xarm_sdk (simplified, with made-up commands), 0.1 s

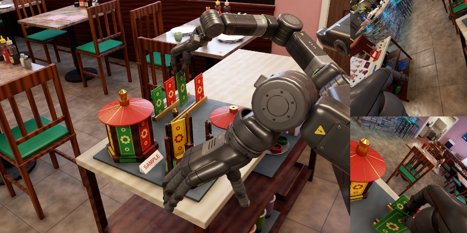R 585 -357 251, 10 -2 -100, 97 -24 10, 0, tips 15 41 124, 24 54 125, 7 54 125, -10 41 58, -21 40 52. L 410 379 345, 0 0 -100, -100 0 0, 96, tips 15 12 123, 21 -106 124, 4 -106 125, -13 -107 122, -28 -104 102. Base. Camera 360 788 748, 19 -84 -51, -98 -18 -8
right.set_servo_cartesian([585.1, -356.8, 251.2, 174.3, -0.1, 76.0])
right.set_gripper_position(0)
right.move_thumb(15.0, 41.1, 123.7)
right.move_index(23.8, 53.6, 125.4)
right.move_middle(6.6, 53.8, 125.2)
right.move_ring(-10.0, 40.5, 57.6)
right.move_little(-21.4, 40.3, 52.3)
left.set_servo_cartesian([410.2, 379.1, 344.8, -179.9, 0.0, -89.9])
left.set_gripper_position(850)
left.move_thumb(15.0, 12.0, 123.1)
left.move_index(21.1, -105.6, 124.2)
left.move_middle(4.0, -106.2, 125.3)
left.move_ring(-12.6, -106.9, 121.5)
left.move_little(-28.2, -104.4, 102.2)
base.move(0.0, 0.0, 0.0)

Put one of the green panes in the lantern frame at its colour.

right.set_servo_cartesian([584.6, -302.3, 281.2, 173.9, -0.6, 81.0])
right.move_thumb(22.8, 84.3, 94.5)
right.move_index(17.7, 29.5, 112.4)
right.move_middle(3.8, 30.8, 110.1)
right.move_ring(-10.4, 40.8, 57.2)
right.move_little(-21.3, 41.2, 51.5)
left.set_servo_cartesian([410.1, 379.1, 344.9, -179.9, -0.1, -89.9])
base.move(-0.1, -0.1, 0.0)
